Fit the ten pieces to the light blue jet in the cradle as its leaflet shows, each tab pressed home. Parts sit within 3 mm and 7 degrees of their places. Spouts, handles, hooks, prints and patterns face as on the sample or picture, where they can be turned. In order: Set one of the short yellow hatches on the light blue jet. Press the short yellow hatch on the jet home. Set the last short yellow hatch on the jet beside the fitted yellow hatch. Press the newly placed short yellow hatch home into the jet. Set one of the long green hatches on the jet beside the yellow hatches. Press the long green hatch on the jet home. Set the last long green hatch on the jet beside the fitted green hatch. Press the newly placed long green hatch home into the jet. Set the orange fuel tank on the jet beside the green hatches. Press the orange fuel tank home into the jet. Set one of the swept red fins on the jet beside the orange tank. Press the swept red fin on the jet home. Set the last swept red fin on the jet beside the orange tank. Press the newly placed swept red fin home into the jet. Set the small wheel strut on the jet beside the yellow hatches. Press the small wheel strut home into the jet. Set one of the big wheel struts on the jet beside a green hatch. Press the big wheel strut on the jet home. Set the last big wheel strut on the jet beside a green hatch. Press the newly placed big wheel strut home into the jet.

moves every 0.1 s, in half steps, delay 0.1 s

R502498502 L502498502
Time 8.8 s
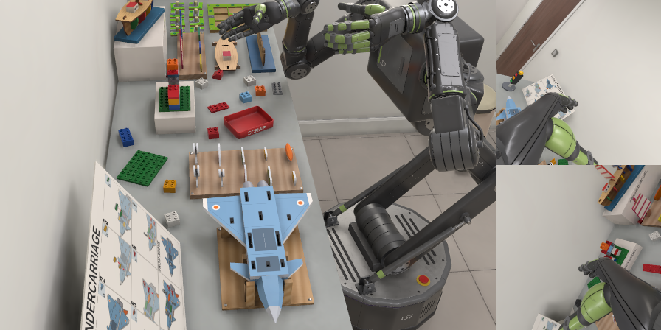C540 R494683614450498414420540545096t515488623i521606624m504606625r487607622l472604602e540746671 L547637532406507534534499594096t515512623i521394624m504394625r487393622l472396602e605682483

B500505497
B502517490
B503531482
B504543476
B505547473
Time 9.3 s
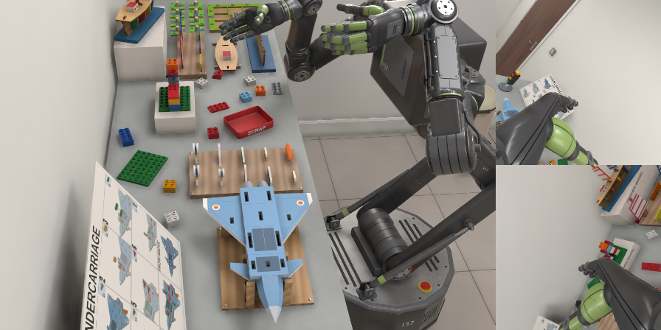C540 R496683611447497416422540548096t515488623i521606624m504606625r487607622l472604602e543745667 L546637527407507537537499593096t515512623i521394624m504394625r487393622l472396602e603682477

B505544475
B504533481
B502518489
hold
hold
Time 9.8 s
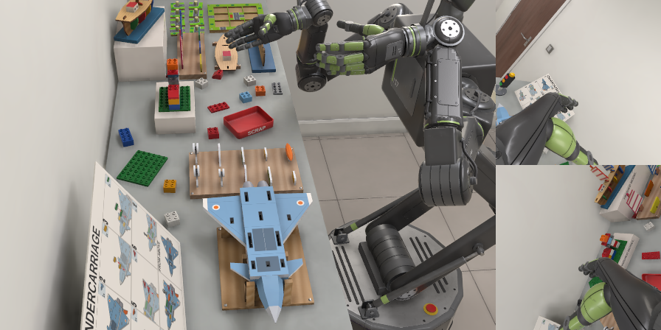C540 R499683601441498420426540554096t515488623i521606624m504606625r487607622l472604602e551746654 L543637513410507544544499590096t515512623i521394624m504394625r487393622l472396602e594681460

hold
hold
hold
hold
hold
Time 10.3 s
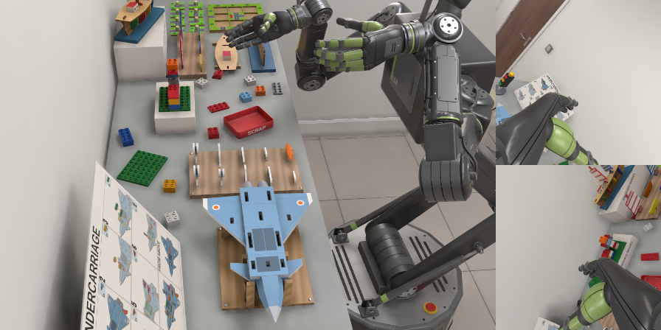C540 R499683601441498419425540554096t515488623i521606624m504606625r487607622l472604602e551745654 L543637514410507543543499590096t515512623i521394624m504394625r487393622l472396602e596682459

hold
hold
hold
hold
Li501500500r500511501l500502501
Li502500500m501500500r500542494l502524507
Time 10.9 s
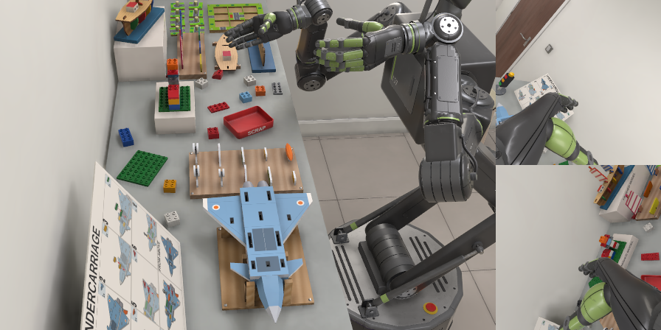C540 R499683602441498419425540554096t515488623i521606624m504606625r487607622l472604602e551745654 L543637514410507543543499590096t515512623i521394624m504394625r487396622l472396603e596682459

Li502500500m502500500r502563467l506554496
Lm502500500r503550448l507561468
Ll505538455
Ll501511465
Ll500500486
